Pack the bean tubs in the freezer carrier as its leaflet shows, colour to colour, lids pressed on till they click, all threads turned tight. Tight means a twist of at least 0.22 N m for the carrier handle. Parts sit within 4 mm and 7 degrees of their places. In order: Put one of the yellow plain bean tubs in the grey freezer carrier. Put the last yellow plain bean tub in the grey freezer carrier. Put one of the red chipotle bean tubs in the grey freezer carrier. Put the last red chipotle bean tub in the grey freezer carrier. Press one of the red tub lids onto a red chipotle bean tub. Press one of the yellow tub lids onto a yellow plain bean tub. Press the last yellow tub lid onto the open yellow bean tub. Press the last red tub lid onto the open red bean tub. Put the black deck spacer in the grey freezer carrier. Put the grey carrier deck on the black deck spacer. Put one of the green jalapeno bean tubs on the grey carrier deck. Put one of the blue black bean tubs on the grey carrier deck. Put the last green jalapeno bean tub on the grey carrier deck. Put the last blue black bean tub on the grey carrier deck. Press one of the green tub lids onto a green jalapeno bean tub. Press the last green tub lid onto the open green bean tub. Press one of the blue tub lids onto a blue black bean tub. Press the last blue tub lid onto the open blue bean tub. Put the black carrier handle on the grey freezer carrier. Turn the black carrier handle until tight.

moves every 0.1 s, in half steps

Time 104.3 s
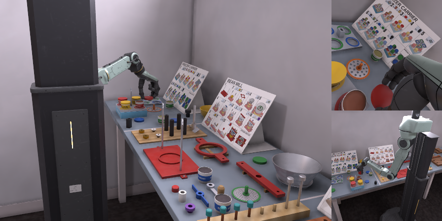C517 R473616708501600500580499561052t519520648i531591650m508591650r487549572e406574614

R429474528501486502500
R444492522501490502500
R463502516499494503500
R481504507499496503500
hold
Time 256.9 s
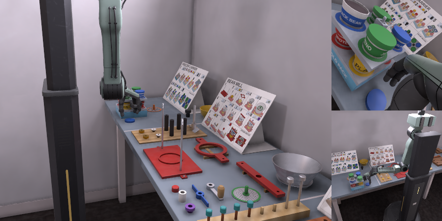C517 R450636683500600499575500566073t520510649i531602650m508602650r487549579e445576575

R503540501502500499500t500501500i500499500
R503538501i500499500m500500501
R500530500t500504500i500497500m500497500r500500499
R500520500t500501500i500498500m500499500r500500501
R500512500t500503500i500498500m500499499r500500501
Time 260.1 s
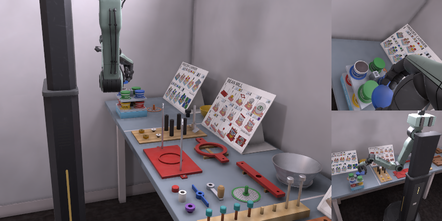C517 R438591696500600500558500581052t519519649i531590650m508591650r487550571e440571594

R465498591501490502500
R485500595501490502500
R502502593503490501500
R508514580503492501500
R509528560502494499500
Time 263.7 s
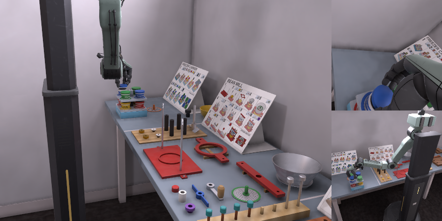C517 R435604726500600500548500588052t520519649i531589650m508591650r487550571e438562614

R502524499
R500518500
R502510499
R502504499
R500506500
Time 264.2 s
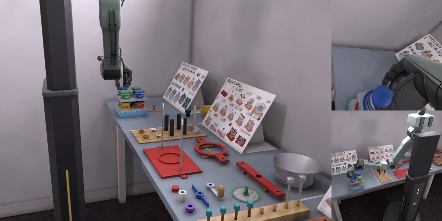C517 R435608726500600500548500588052t520519649i531589650m508591650r487550571e439562613

R500508500
R500510500
hold
hold
hold
R500490500
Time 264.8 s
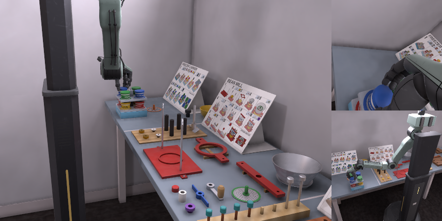C517 R435609726500600500548500588052t520519649i531590650m507591650r487550571e438562613

R500474500
R500464500
R500464500
R499478498
hold
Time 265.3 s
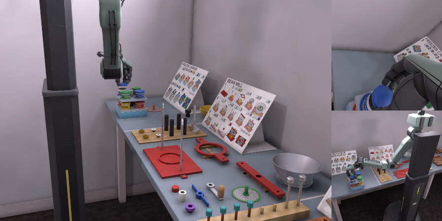C517 R435601726500600501548500588052t520519649i531589650m507591650r487550571e438562614

hold
hold
R500510500
R500522500
R502526499
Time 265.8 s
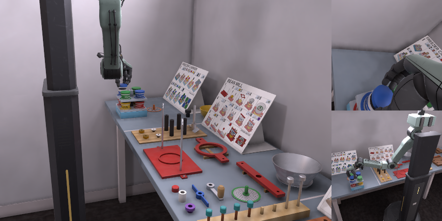C517 R435604726500600500548500588052t520519649i531589650m507591650r487550571e438562614

R503522501
R502516499
R500508500
R500506500
R500506500
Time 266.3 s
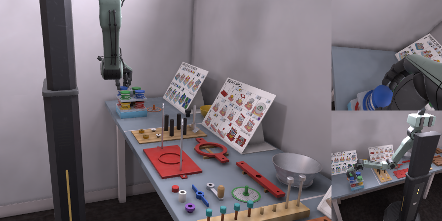C517 R435608726500600500548500588052t520519649i531589650m507591650r487550571e439562613

R499508498
R500510500
R500508500
hold
hold
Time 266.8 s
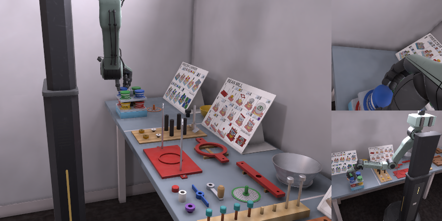C517 R435609726500600500548500588052t520519649i531589650m507591650r487550571e438562613

R502490499
R502474499
R500466500t500506499m501498499
R498464501
R500478500
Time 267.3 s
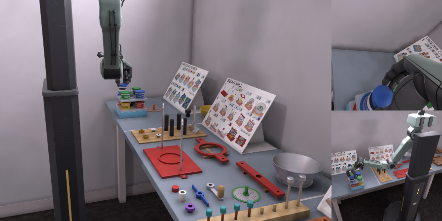C517 R435602726500600501548500588052t519519649i531590650m508591650r487550571e438562614

R500492500
hold
R498500501
hold
R500512500
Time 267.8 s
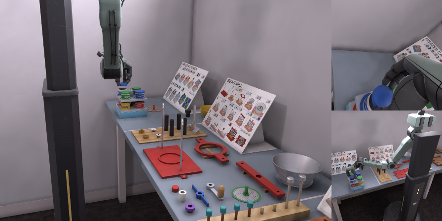C517 R435602726500600500548500588052t519519649i531590650m508591650r487550571e438562614

R499524498
R499524498
R500516500
R502510499
hold
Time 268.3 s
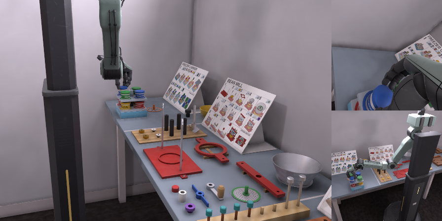C517 R435607726500600500548500588052t519519649i531590650m508591650r487550571e438562613

hold
hold
R500502500
R500504500
R500504500
hold
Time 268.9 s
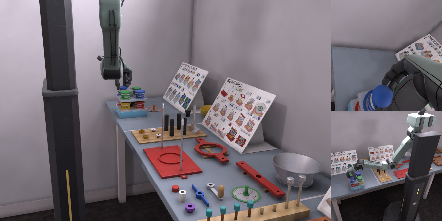C517 R435607726500600500548500588052t519519649i531590650m508591650r487550571e438562613

R497502499
R497502499
R500504500
R502504499
R502506499
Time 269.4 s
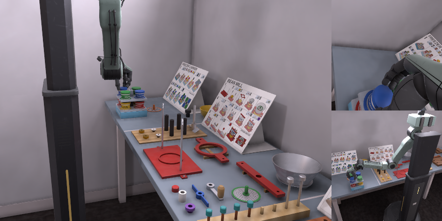C517 R435608726500600500548500588052t519519649i531590650m508591650r487550571e438562613

R500506500
hold
R500500500
hold
Rt502506500
Rt502510499i499496500m499495500
R500502500t502522496i499490498m499490498
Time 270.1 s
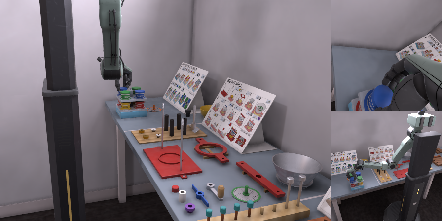C517 R435609726500600500548500588052t520519649i531590650m508591650r487550571e438562613

R500504500t503536491i498483496m499483495
R500508500t503541488i498480495m500481494r500501498
R502510499t503542487i498479495m500479493
R502514499m500480494r500501497
R501518497
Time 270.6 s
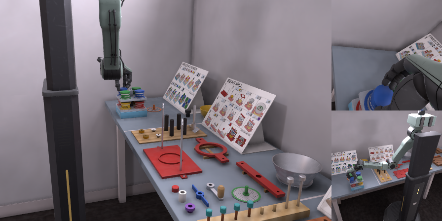C517 R435609726500600501548499588049t521521649i531588650m508590649r487551569e438562613

R501522497r500501498
R501526497
hold
hold
hold
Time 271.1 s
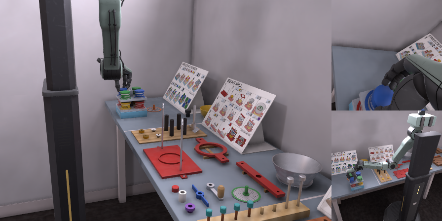C517 R434610726500600502548499588049t521520649i531588650m508589649r487552567e438562613

R502512499t502532492i498484497m500485496
R502502499t500511498i499495499m500495499
R502498499t500499500i500501500m499500500
R501494497m500501500
R501494497498500501500i500501500m500501500
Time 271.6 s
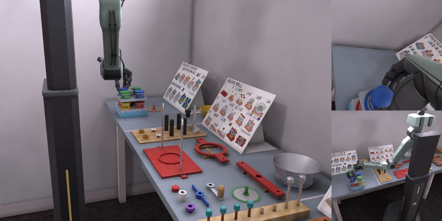C517 R435609726500600500548500588053t520518649i531590650m508591649r487552567e438562613

R499498498t500501500i500501500
Rt500498500i500503500m500503500
R498496501t500494500i500507500m500507500r500499503
R498484501t500492500i500509500m500511500r500499506
R504472499t499493500i500510500m500510500r500499506
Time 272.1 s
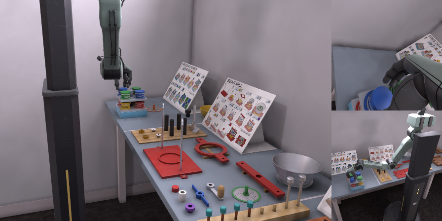C517 R435607726500600500548500588068t520512649i531598650m508600649r487551572e438562613

R521468493500504500500i500506500m500505500r500499507
R543472482500506500500r500499506
R567486474500508500500r500498505
R588498466500512500500
R597504463500514500500t500501500
